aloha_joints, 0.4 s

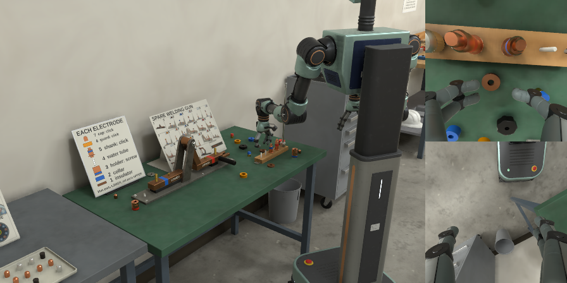R joints -2 2 110 2 -108 -89, 400 -246 127, 0 0 -100, 0 100 0, 126, tips 0 -75 146, 12 74 147, -12 74 147. L joints 16 0 72 0 -88 -59, 501 241 36, 0 0 -100, -51 86 0, 48, tips 0 33 130, 12 -32 130, -12 -32 131. Torso joints 825. Base. Camera -1560 1228 940, 88 -30 -36, -32 -95 -1
[0.272, 0.005, 1.258, 0.001, -1.528, -1.036, 0.38, 0.000, 0.033, 0.130, 0.012, -0.032, 0.130, -0.012, -0.032, 0.131, -0.035, 0.033, 1.918, 0.034, -1.883, -1.559, 1.00, 0.000, -0.075, 0.146, 0.012, 0.074, 0.147, -0.012, 0.074, 0.147, 0.825, 0.000, 0.000, 0.000]

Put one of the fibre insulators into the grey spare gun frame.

[0.294, -0.006, 1.195, -0.005, -1.489, -1.037, 0.38, 0.000, 0.033, 0.130, 0.012, -0.032, 0.130, -0.012, -0.032, 0.131, -0.035, 0.033, 1.917, 0.034, -1.883, -1.559, 1.00, 0.000, -0.075, 0.146, 0.012, 0.074, 0.147, -0.012, 0.074, 0.147, 0.825, 0.000, 0.000, -0.001]
